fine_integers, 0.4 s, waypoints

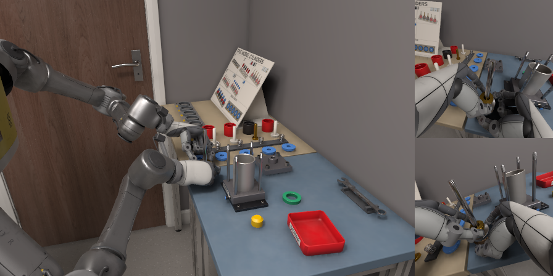R 619 50 16, 31 75 -59, 93 -38 0, 30, tips 13 18 134, 16 80 135, 7 48 68, -11 47 60. L 620 61 53, 28 -55 -78, -89 -45 0, 20, tips 14 -25 134, 17 -72 135, 7 -48 68, -11 -47 60. Base. Camera 444 -740 500, 21 89 -42, 97 -24 -2
61911,5033,1627,-20098,-13536,-10286,2969,1328,1820,13389,1639,7982,13541,665,4836,6786,-1061,4668,6040,62013,6133,5256,22802,-14103,7950,1956,1428,-2464,13442,1653,-7250,13532,723,-4831,6813,-1066,-4695,6003,0,0,0

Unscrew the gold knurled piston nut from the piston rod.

61915,5023,1591,-20100,-13544,-10289,3782,1225,1203,13386,1605,8713,13550,665,4736,7286,-1061,4468,6540,62015,6130,5251,22800,-14106,7951,2830,1327,-1755,13336,1648,-8105,13535,723,-4731,7313,-1066,-4495,6503,-3,7,3
